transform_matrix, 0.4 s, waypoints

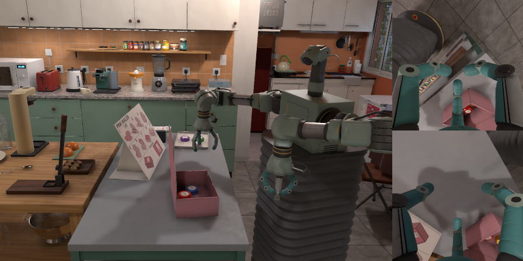R 423 -279 120, 0 0 -100, -3 100 0, 92, tips 0 -54 146, 47 27 146, -46 27 147. L 349 303 151, 0 0 -100, 53 85 0, 23, tips 0 20 133, 17 -10 133, -17 -10 133. Base. Camera 895 1152 693, -28 -91 -31, -96 28 2
right matrix: -1.000 -0.027 -0.001 0.423 -0.027 1.000 0.002 -0.279 0.001 0.002 -1.000 0.120; gripper: 0.092; thumb: 0.000 -0.054 0.146; index: 0.047 0.027 0.146; middle: -0.046 0.027 0.147
left matrix: -0.851 0.525 0.003 0.349 0.525 0.851 0.001 0.303 -0.002 0.002 -1.000 0.151; gripper: 0.023; thumb: 0.000 0.020 0.133; index: 0.017 -0.010 0.133; middle: -0.017 -0.010 0.133
base: 0.000 0.000 0.000

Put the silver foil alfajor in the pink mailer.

right matrix: -0.978 0.206 0.000 0.387 0.206 0.978 -0.001 -0.450 0.000 -0.001 -1.000 0.120; middle: -0.047 0.027 0.147
left matrix: -0.851 0.525 0.003 0.349 0.525 0.851 0.001 0.302 -0.002 0.003 -1.000 0.151; gripper: 0.024; thumb: 0.000 0.021 0.133; index: 0.018 -0.011 0.133; middle: -0.017 -0.010 0.132
